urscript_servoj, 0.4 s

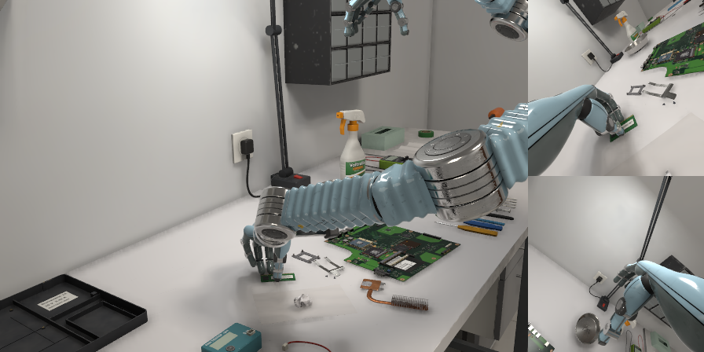R joints 93 45 -38 99 54 -104 57, 595 -58 459, 0 0 -100, 100 0 0, 108, tips 16 23 126, 25 155 127, 7 155 127, -11 156 122, -28 156 103. L joints 44 58 -47 56 125 -43 -73, 619 308 17, 2 -2 -100, -71 71 -3, 13, tips 16 -73 127, 25 -101 127, 7 -104 128, -12 -96 123, -28 -98 107. Torso joints 373. Camera 36 1075 491, 59 -75 -28, -79 -61 -4
servoj([1.6230, 0.7881, -0.6643, 1.7263, 0.9388, -1.8214, 1.0015]) # right
rq_move(0) # right
set_thumb([0.016, 0.023, 0.126]) # right
set_index([0.025, 0.155, 0.127]) # right
set_middle([0.007, 0.155, 0.127]) # right
set_ring([-0.011, 0.156, 0.122]) # right
set_little([-0.028, 0.156, 0.103]) # right
servoj([0.7661, 1.0037, -0.8201, 0.9710, 2.1832, -0.7468, -1.2698]) # left
rq_move(225) # left
set_thumb([0.016, -0.073, 0.127]) # left
set_index([0.025, -0.101, 0.127]) # left
set_middle([0.007, -0.104, 0.128]) # left
set_ring([-0.012, -0.096, 0.123]) # left
set_little([-0.028, -0.098, 0.107]) # left
set_torso([0.373])

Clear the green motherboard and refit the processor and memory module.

servoj([1.6234, 0.7873, -0.6650, 1.7242, 0.9383, -1.8205, 1.0006]) # right
servoj([0.7624, 1.0022, -0.8184, 0.9690, 2.1832, -0.7489, -1.2732]) # left
rq_move(255) # left
set_thumb([0.017, -0.081, 0.125]) # left
set_index([0.024, -0.096, 0.126]) # left
set_middle([0.006, -0.099, 0.127]) # left
